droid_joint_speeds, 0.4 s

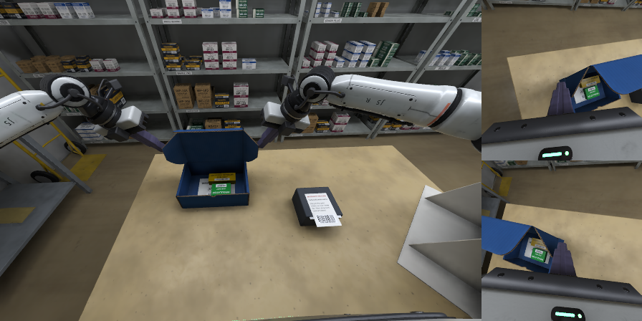R joints 94 38 -93 92 -90 62 -128, 582 -102 195, 32 34 -89, 10 -94 -32, 0. L joints 79 54 -73 89 -89 71 -151, 586 245 192, 32 -35 -88, -12 -94 32, 0. Torso joints 387. Base. Camera 150 -5 557, 70 -4 -72, -6 -100 0

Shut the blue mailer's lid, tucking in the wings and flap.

[-0.05, -0.12, -0.01, -0.17, -0.01, -0.04, -0.05, 1.00, 0.02, -0.11, -0.08, -0.13, -0.01, -0.06, -0.02, 1.00, 0.003, 0.000, 0.000, 0.000]
